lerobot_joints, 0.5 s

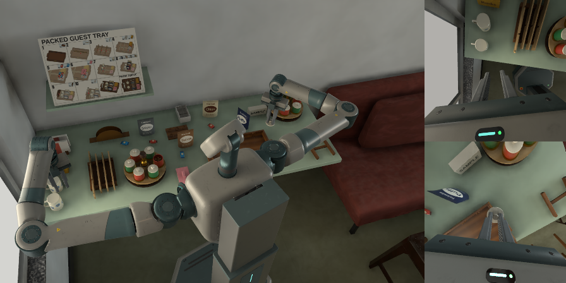R joints 87 91 -85 119 -90 92 -92, 408 -544 144, 0 -1 -100, -86 -50 0, 16. L joints 109 79 -95 108 98 -102 30, 484 520 240, 0 0 -100, 0 -100 0, 30. Torso joints 656. Base. Camera -576 509 1558, 54 -38 -75, -54 -84 4
{"right_j1.pos": 87.3, "right_j2.pos": 91.4, "right_j3.pos": -85.4, "right_j4.pos": 119.2, "right_j5.pos": -89.7, "right_j6.pos": 91.8, "right_j7.pos": -92.4, "right_grip.pos": 13, "left_j1.pos": 108.7, "left_j2.pos": 79.0, "left_j3.pos": -94.6, "left_j4.pos": 107.8, "left_j5.pos": 97.6, "left_j6.pos": -101.6, "left_j7.pos": 29.6, "left_grip.pos": 23, "t1.pos": 656.2, "forward.pos": 0.0, "left.pos": 0.0, "turn_left.pos": 0.0}

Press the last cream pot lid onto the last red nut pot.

{"right_j1.pos": 91.3, "right_j2.pos": 76.5, "right_j3.pos": -88.7, "right_j4.pos": 129.1, "right_j5.pos": -88.7, "right_j6.pos": 91.8, "right_j7.pos": -67.6, "right_grip.pos": 7, "left_j1.pos": 108.5, "left_j2.pos": 79.0, "left_j3.pos": -94.2, "left_j4.pos": 107.7, "left_j5.pos": 97.6, "left_j6.pos": -101.8, "left_j7.pos": 29.6, "left_grip.pos": 23, "t1.pos": 655.6, "forward.pos": 0.0, "left.pos": -0.1, "turn_left.pos": 0.0}
